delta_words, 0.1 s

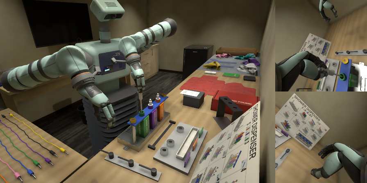R -114 262 397, 2 100 0, 71 -1 -71, 42, tips 13 12 104, 20 67 105, 5 67 105. L -7 268 647, 8 100 4, -42 0 91, 5, tips 12 -30 105, 20 -47 105, 6 -50 106. Base. Camera 544, -2 40 92, 100 6 0

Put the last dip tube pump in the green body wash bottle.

R right 0 close 1t500499500i500500500 L right 1 down 32 away 1 close 5t500483494i498506497m499511495 B500500500
